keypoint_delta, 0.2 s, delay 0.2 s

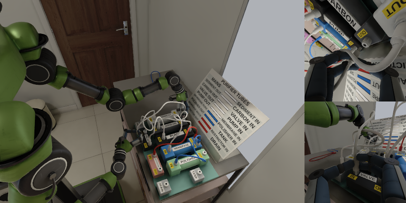R -70 787 578, 63 -12 77, 77 -8 -64, 4, tips 0 -10 125, 12 11 130, -12 12 131. L 204 777 680, 20 68 -71, 59 49 63, 0, tips 0 7 126, 12 -14 131, -12 2 126. Base. Camera 1757, 1 70 72, 100 -1 0

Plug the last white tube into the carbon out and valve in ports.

R500500501502499496495500502t500519485i500481488m500480487 L502502498500504505500505505t500481483i500524486m500508493 B500500500
